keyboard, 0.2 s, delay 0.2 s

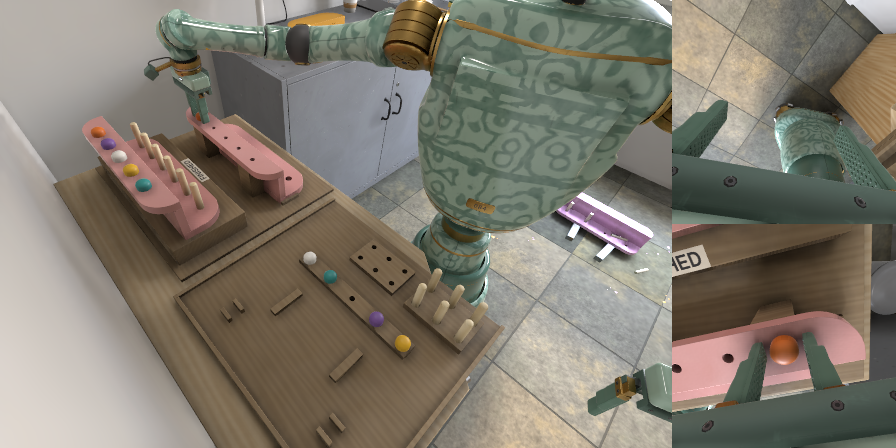R -346 513 859, 0 100 0, -70 0 72, 38. L 453 527 120, 0 100 0, -91 0 42, 110. Base. Camera 638, 3 74 68, 100 -5 0

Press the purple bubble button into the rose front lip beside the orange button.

R> r14
